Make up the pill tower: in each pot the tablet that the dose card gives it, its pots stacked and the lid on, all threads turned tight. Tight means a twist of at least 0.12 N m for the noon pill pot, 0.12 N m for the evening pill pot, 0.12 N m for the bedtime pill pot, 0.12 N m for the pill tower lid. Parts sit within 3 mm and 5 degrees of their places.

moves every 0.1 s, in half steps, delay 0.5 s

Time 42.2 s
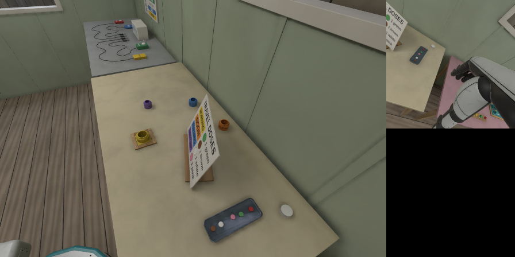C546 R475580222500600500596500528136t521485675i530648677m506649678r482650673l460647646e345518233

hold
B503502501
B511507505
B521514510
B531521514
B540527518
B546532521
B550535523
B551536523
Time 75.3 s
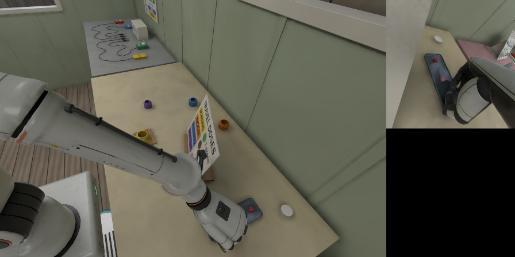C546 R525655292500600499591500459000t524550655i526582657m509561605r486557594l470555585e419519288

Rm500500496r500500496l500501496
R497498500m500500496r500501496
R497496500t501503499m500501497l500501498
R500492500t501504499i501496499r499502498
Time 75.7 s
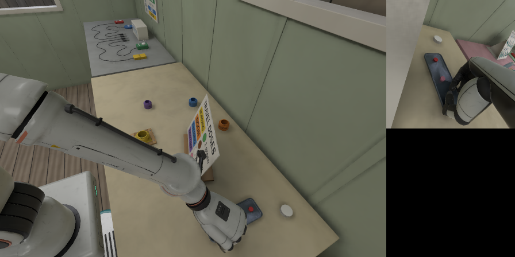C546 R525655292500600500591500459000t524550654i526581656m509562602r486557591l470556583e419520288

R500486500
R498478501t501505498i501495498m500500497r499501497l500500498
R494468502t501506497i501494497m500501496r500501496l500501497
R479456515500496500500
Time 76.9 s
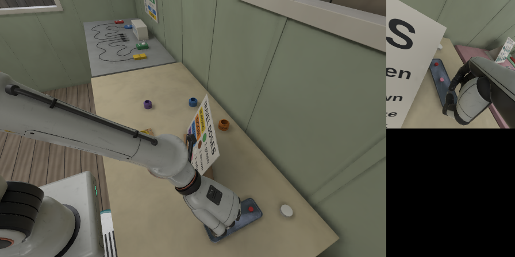C546 R518640299501600499593499463001t524550654i526580657m509564590r486560580l469559573e402517286

R429496609502478506500
R437516616504476505500
R444522626504476505500
R453524629504476505500
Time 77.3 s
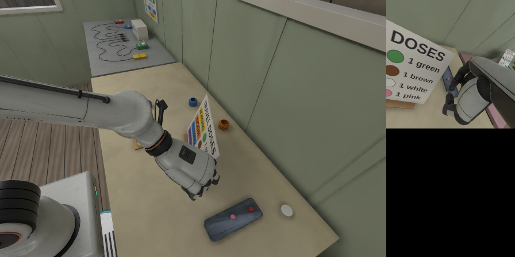C546 R499620318502600499597498476001t524550654i526580657m509564589r486561580l469559573e379519274

R465524631502474503500
R478526635502474503500
R490526634502476503500
R504526634504476502500
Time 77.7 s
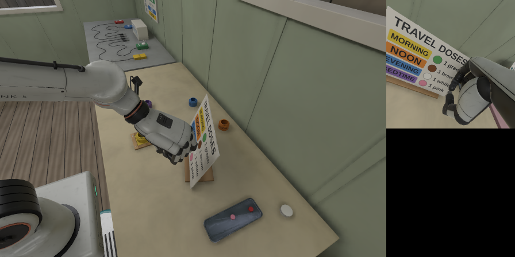C546 R486618338502600499599498489001t524550654i526580657m509564589r486561580l469559573e382519270

R514526634506474501500
R525526631506476501500
R535526631506476501500
R544526624504478499500
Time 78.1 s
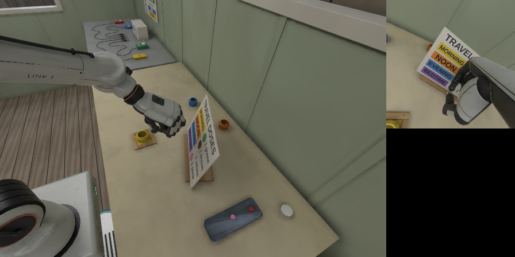C546 R478624370501600498600499509001t524550654i526580657m509564589r486561580l469559573e397517286

R554526624504478499500
R562524621504480499500
R568524616506480498500
R565522601506482498500
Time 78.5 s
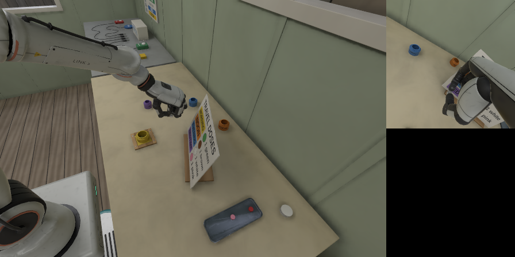C546 R481630399500600498596501527001t524550654i526580657m509564589r486561580l469559573e409520307

R559518583506486498500
R545510561505490496500
R532506541505494496500
R516502518
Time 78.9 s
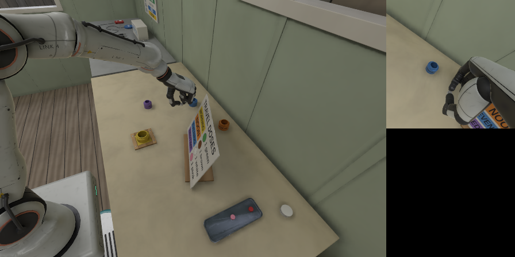C546 R491635423499600497592502540001t524550654i526580657m509564589r486561580l469559573e418528323

hold
hold
hold
hold
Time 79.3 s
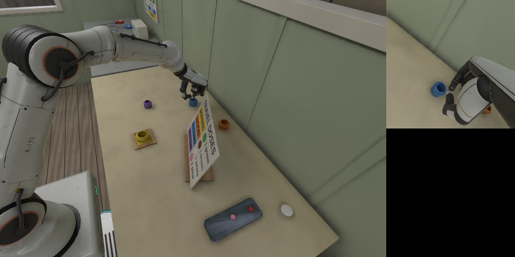C546 R504640443499600498586502551001t524550654i526580657m509564589r486561580l469559573e429542338

hold
hold
R500496497
hold
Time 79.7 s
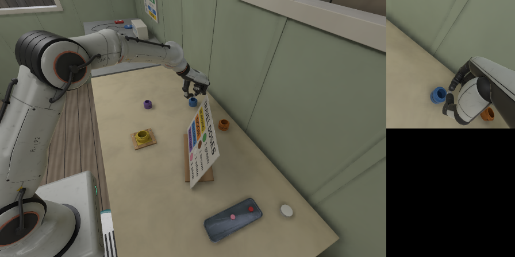C546 R505640444500600499586500551001t524550654i526580657m509564589r486561580l469559573e429543339

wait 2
R498502501
R496506505
R494512509
R494516512
R494520509
R496520505
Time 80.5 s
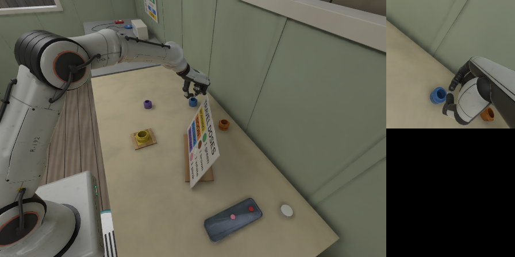C546 R505640444500600500586500551001t524550654i526580657m509564589r486561580l469559573e429543339

R498512501
R499506498t501505498i501495498
Rt500502499i500498499
R500502497t500499500i500501500
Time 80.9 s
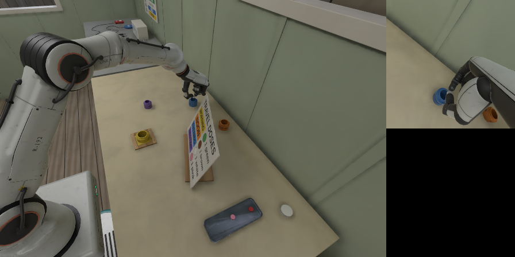C546 R504644447500600499586500551001t524550654i526580657m509564589r486561580l469559573e430545341

Rt500498500i500502500
Rt500498500i500503500
R498496497t500496500i499506500m500499503r500499502l500499502
Rt500498500m500499508l501497504
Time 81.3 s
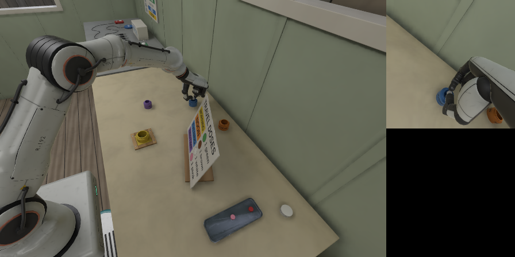C546 R504647448500600500586500551001t525550654i526580657m509564589r486561580l469559573e430546342

Rm500499508r500498508l502496505
Rm500500509r500498506l501498507
Rm499499508
Rm499500503r500500503
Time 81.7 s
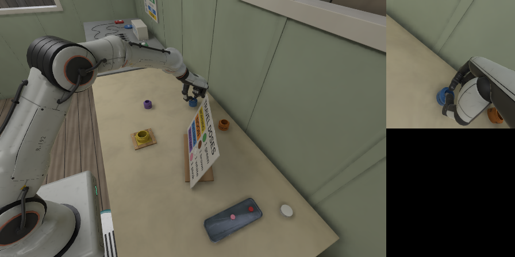C546 R504647448500600500586500551004t524548654i526583657m509564590r486561580l468559573e430546342

R500490497m500500503r500500503l501500503
R501484494r500500503
R500476490r500500503l501500502
R498476487r500500503
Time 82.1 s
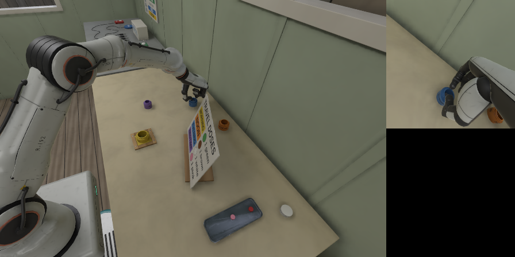C546 R504647448500600500586500551008t524546654i525587657m509562601r486558587l469555580e430546342

R498482491r500499502l500500501
hold
hold
hold
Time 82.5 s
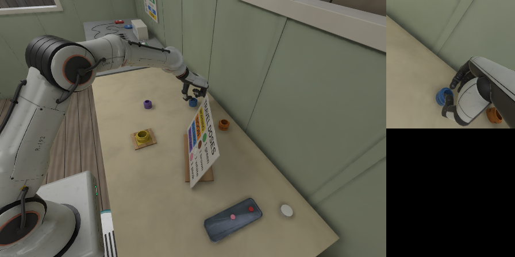C546 R504646447500600500586500551007t524546654i525587657m509562604r486558591l470555583e430546342

hold
hold
R498496497
hold
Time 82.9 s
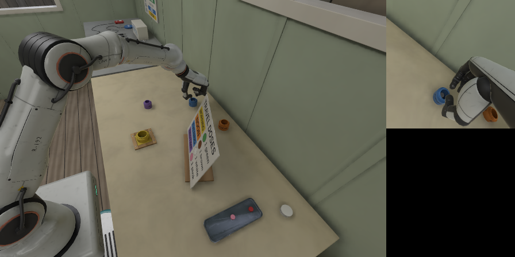C546 R504643446500600500586500551007t524546654i525587657m509562605r486557593l470555585e429544340

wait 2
R501486494
R506474491
R521460475
R536452458
R550442440
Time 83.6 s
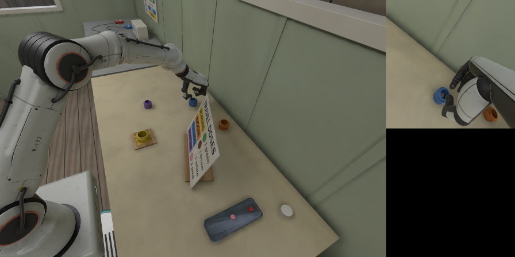C546 R504643446500600500586500551007t524546654i525587657m509562605r486557593l470555585e429544340

R556436431
R555436427
R553436426
R551434428
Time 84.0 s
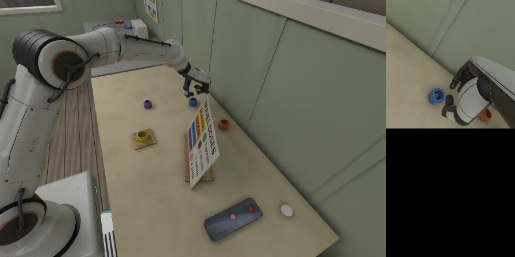C546 R507637443501600500586500551007t524546654i525587657m509562605r486557593l470555585e429542338

R550432423
R548436420
R547446416
R547472408
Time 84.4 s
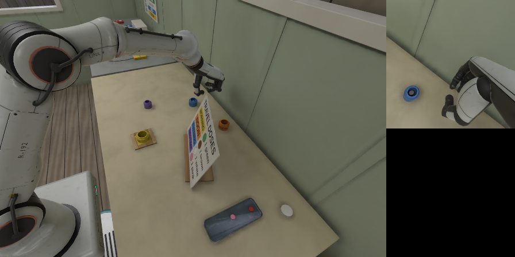C546 R521622426500600500586500551007t524546654i525587657m509562605r486557593l470555585e431535326

R544500405
R541522400
R534530398
R528532397
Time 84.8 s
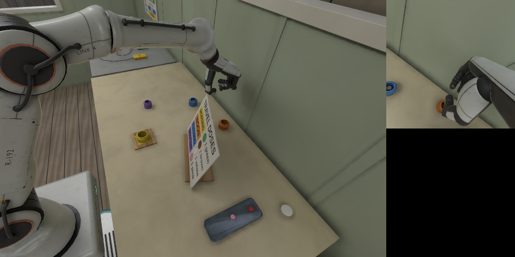C546 R532608409500600500586500551007t524546654i525587657m509562605r486557593l470555585e431530317

R526532397
R522536395
R516536397
R510536393
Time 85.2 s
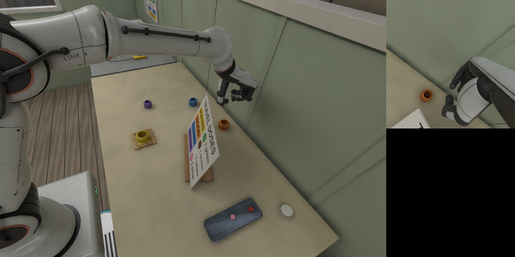C546 R540611391500600500586500551007t524546654i525587657m509562605r486557593l470555585e432528311

R506534394
R500536396
R496536396
R490536396
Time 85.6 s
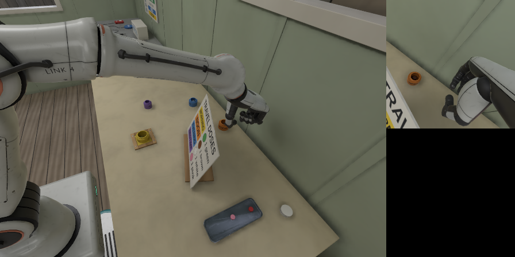C546 R546620366500600500586500551007t524546654i525587657m509562605r486557593l470555585e431525301

R487536398
R482536399
R480538395
R475536399
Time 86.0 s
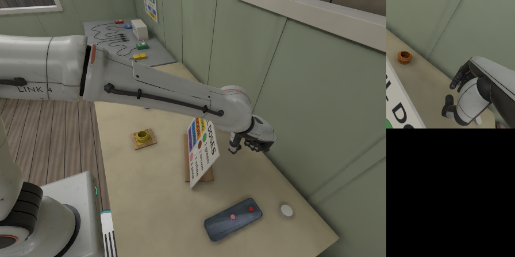C546 R547628343500600501586500551007t524546654i525587657m509562605r486557593l470555585e430523294

R472536401
R471534410
R472530421
R477522442
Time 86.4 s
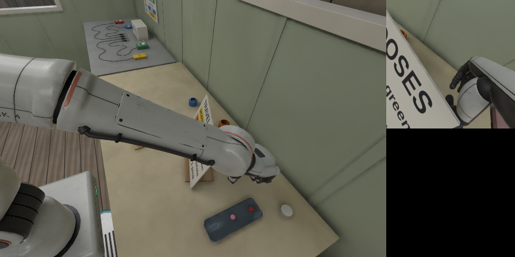C546 R544635323500600501586499551007t524546654i525587657m509562605r486557593l470555585e428522290

R484514462
R494506482
hold
hold
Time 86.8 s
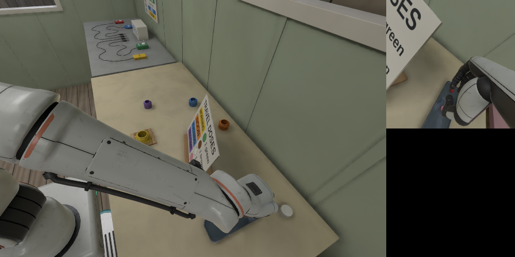C546 R538643301501600501586499551007t524546654i525587657m509562605r486557593l470555585e426522283

R497498500
R497498500
hold
R498500501
